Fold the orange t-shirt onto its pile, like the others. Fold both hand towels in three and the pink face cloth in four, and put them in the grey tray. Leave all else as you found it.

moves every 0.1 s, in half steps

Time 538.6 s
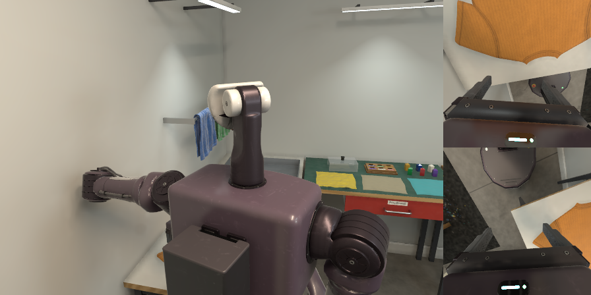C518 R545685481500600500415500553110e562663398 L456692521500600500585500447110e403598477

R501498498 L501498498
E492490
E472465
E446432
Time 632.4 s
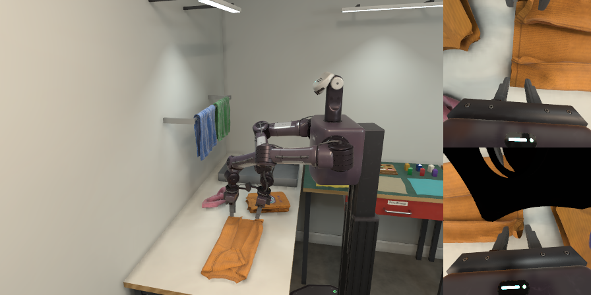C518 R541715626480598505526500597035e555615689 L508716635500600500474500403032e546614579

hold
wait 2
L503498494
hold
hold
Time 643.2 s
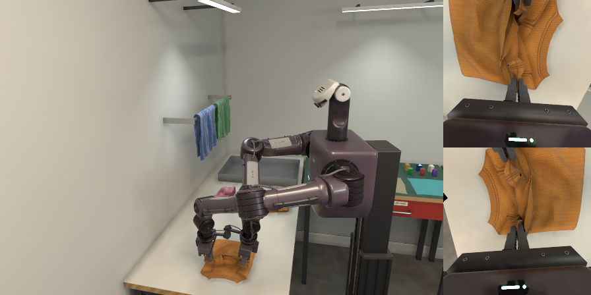C518 R516715530487597518525485596003e531607579 L481715537507597525475526407004e522613471

R497524484504500500500 L496522478508500499500
R497518486 L497518482506500498500
R499512492502500500500 L497514488506500498500
R502506498
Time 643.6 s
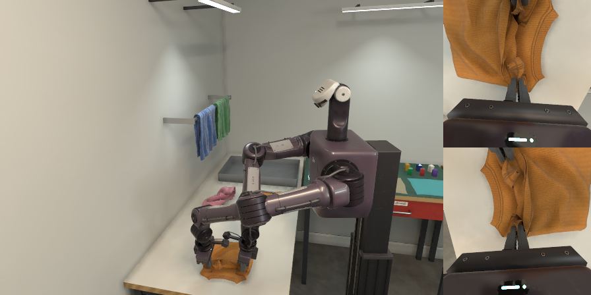C518 R515719527488597521525483595003e532611573 L480719534508595530476531408003e523616467

hold
R502498502
hold
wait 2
L502498502
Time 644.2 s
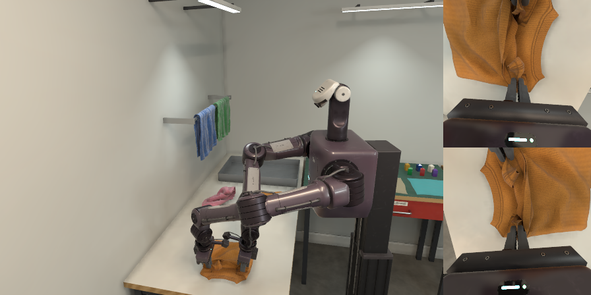C518 R515719527488597521525483595003e532611573 L480719534508595530476531408003e523616467

L502498504
hold
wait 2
L502498502500500500509
L502500500498500500500
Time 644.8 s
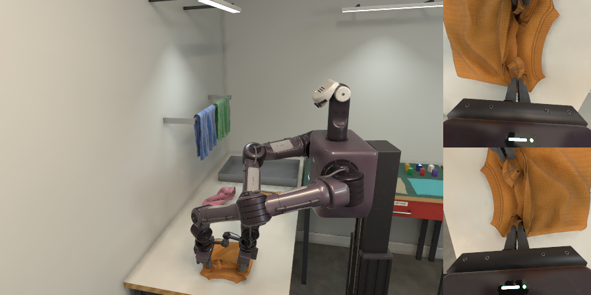C518 R515719527488597521525483595003e532611573 L480719534508595530476531408003e523616467

R502500500498500500510 L502500498496500502510
R500500496496500502506 L502500496494500502506
R500500494496502502511 L502500494492500503510
R500500494494502502500 L500500494490500503500
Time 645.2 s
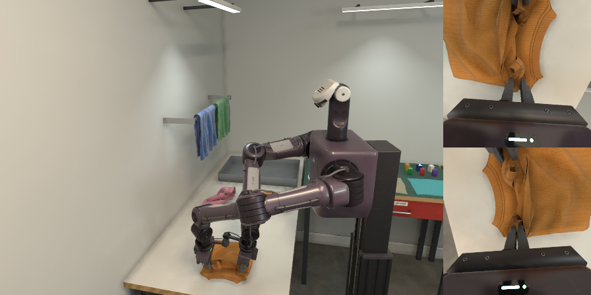C518 R515719526487597519526485595003e532611573 L480719533507596526475527407013e522616468

R499500492490500503516 L500500494490500503506
R499500490488500503500 L501500492488500503500
R499498486486500503500 L499498486486500503512
R496498472480500506500 L494496470482500505500
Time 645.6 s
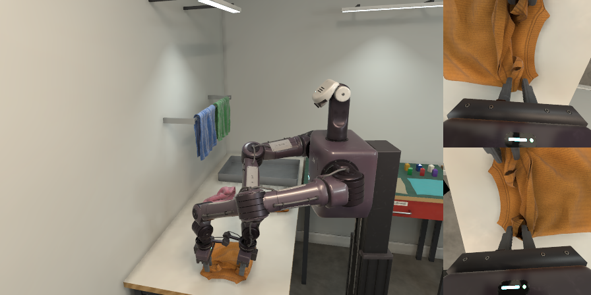C518 R514719523485598511526494596019e531611577 L479719531505598517475518405021e522614471

R491494461476500506504 L493492458478500506500
R496474474 L494474472480500506500
R504454494496500502500 L498454494486500503504
R509444511500500500500 L499444508488500503500
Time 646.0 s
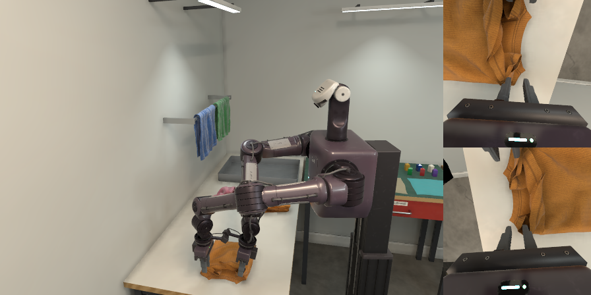C518 R513714517482598500526504596023e530609581 L477714525501600504475504403025e521609473

R512446523504500500503 L500448520490500503500
R515462539 L505464538
R520480553504500498500 L510478551
R521490561 L513488559
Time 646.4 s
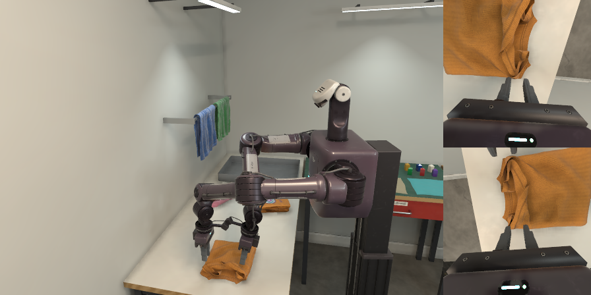C518 R515706524482598502526503596026e530603588 L477706531500600500475500403025e521605480

R519492563502500500500 L513492561500500500503
R519494563 L515494561
R521494561502500500503 L515494559500500500504
R521496559 L515494559
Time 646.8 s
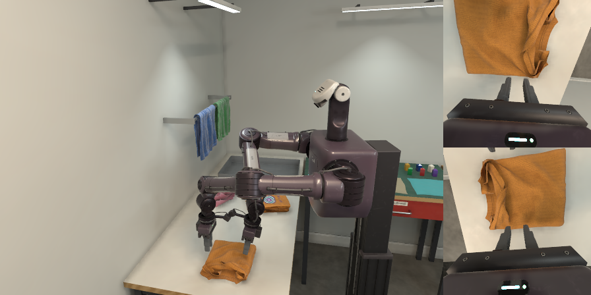C518 R520704539483598504526501597026e530601600 L480705546500600500474500403025e522606491

R518498557 L514496557
R516498547502500500500 L514498545
R513498533 L508498531
R507498515 L505498514
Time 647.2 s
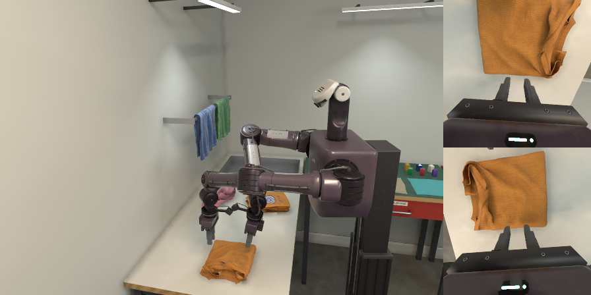C518 R523704550483598504526500597029e532600610 L482704557500600500475500403029e524608501

hold
hold
hold
hold
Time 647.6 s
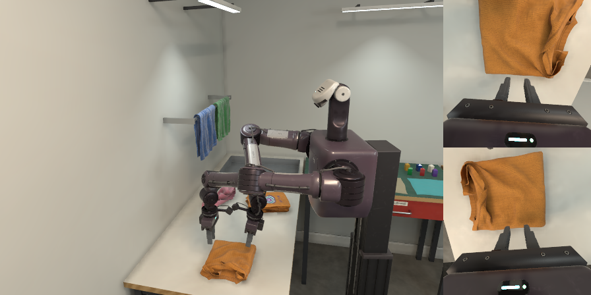C518 R523704550483598505526500597029e532600610 L482704557500600500475500403029e524608501

hold
hold
hold
L504498496
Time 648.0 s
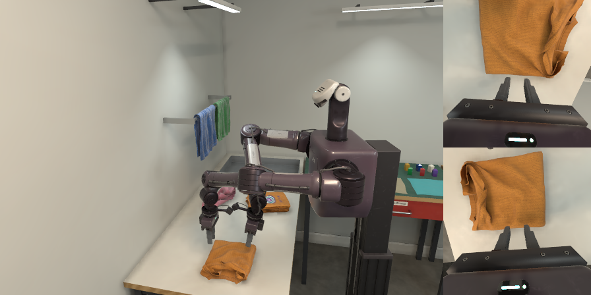C518 R523704550483598505526500597029e532600610 L482704557500600500474500403029e524608501

hold
hold
hold
R503498510500500500503 L511500489500502500497
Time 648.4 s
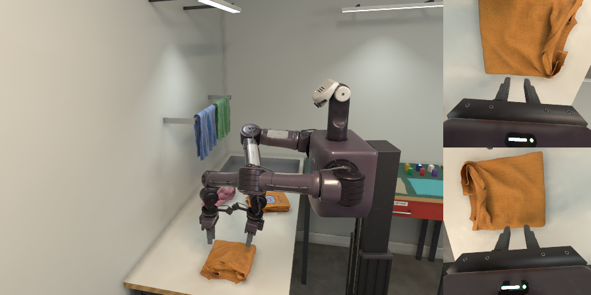C518 R523704550483598505526500597029e532600610 L482704556500600500474500403029e524608501

R506500526500500500505 L523504480
R509502539 L530510472500502502500e489494463
R512504549500498500508 L535516465500504500500
R512506555 L534526467500506500489
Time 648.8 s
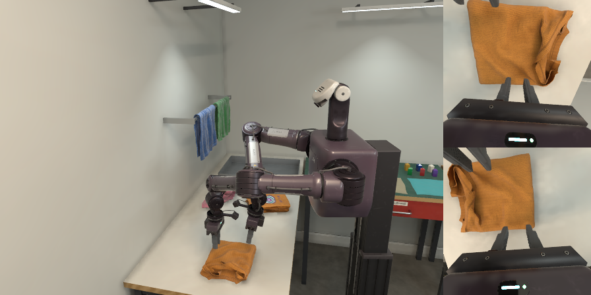C518 R525705560483598504525500597038e535599618 L489707550500600500472500404020e522607492

R510510553500500500503 L526536474500506500488
R508518546 L517546483500506500500
R505522534 L511552487500508500500
R502518522 L505542492
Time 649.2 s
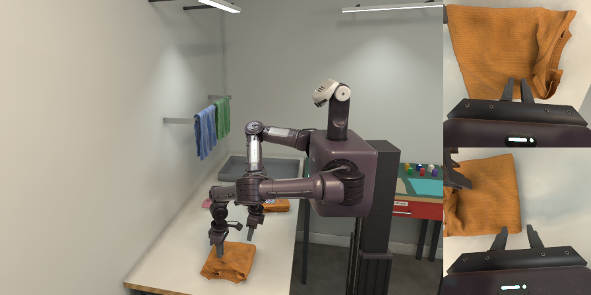C518 R526708568483598504525500597041e539600628 L492717547500600500467500406014e522611489

R503512512 L504530496500502500500
R502506504 L502514498502502500500
hold
L502498498
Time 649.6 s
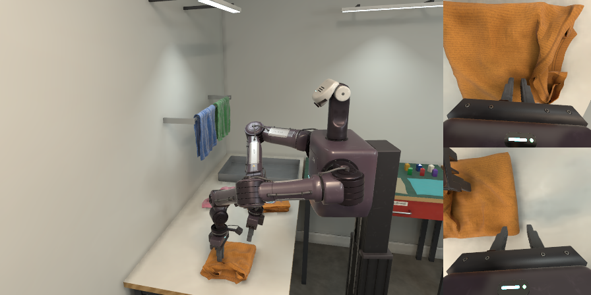C518 R526710570483598504525500597041e540601629 L492721547500600500466500406014e522614489

R502498498
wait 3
L502500498
hold
hold
L502500498
L502502498
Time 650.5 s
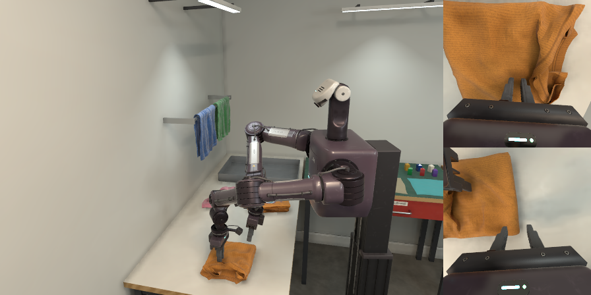C518 R526710570483598504525500597041e540601629 L492721547500600500466500406014e522614489

hold
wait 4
L502498498500500500510
L502500494
L499500490500500500520
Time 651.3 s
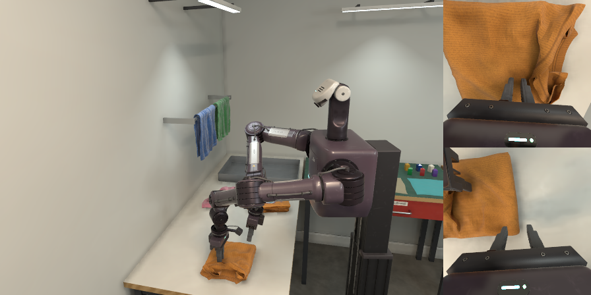C518 R526710570483598504525500597041e540601629 L492722546500600500466500406021e522614489

L499500488
L499498488500500500510
L497500486
L497500486500500500511
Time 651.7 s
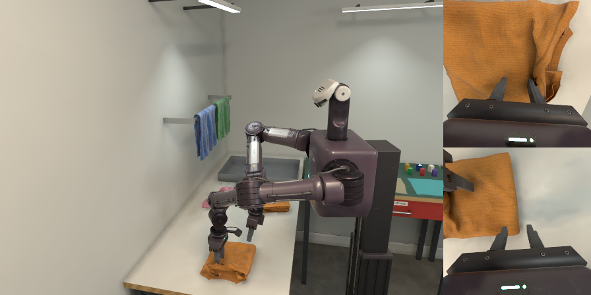C518 R526710570483598504525500597041e540601629 L491722544500600500466500406044e522614488

L499500488
L499500488500500500510
L499500488
L499498488500500500510
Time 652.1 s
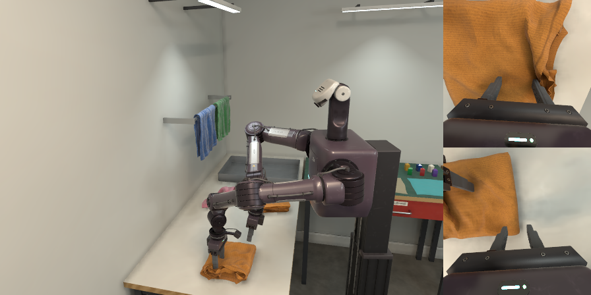C518 R526710570483598504525500597041e540601629 L490722542500600500466500406065e522614486

L497500486
L497500488500500502510
L499500488
L499498488500500500511
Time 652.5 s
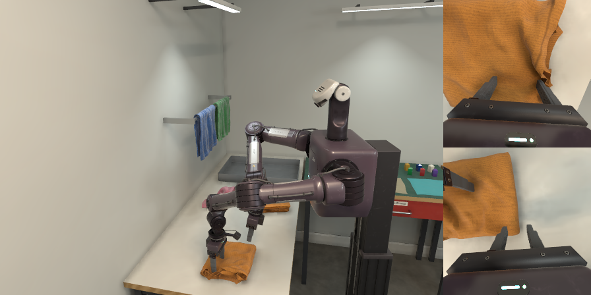C518 R526710570483598504525500597041e540601629 L489722539499600500466500406085e521614484

L497500486
L497500488500500500510
L499500488
L499500488
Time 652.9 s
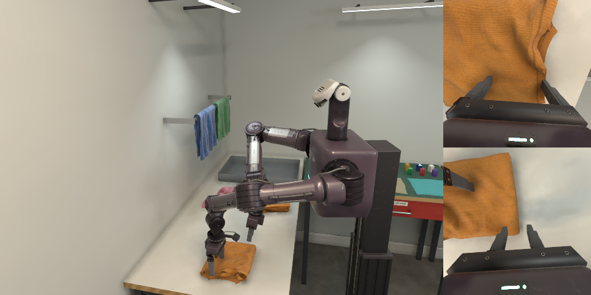C518 R526710570483598504525500597041e540601629 L488722537500600500466500406106e521614482

hold
hold
hold
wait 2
L502486498500500500497
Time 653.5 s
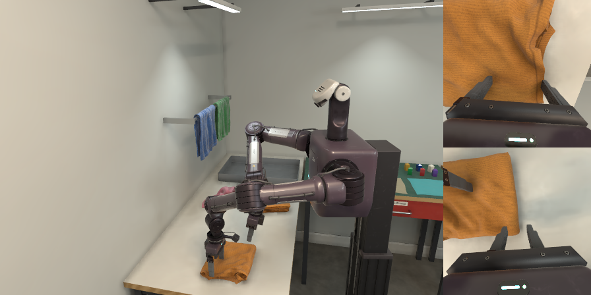C518 R526710570483598504525500597041e540601629 L488722536500600500466500406106e521614481

L502472500498498500490
L498462504496496500500
L495458512494494502500
L488464523490492503500
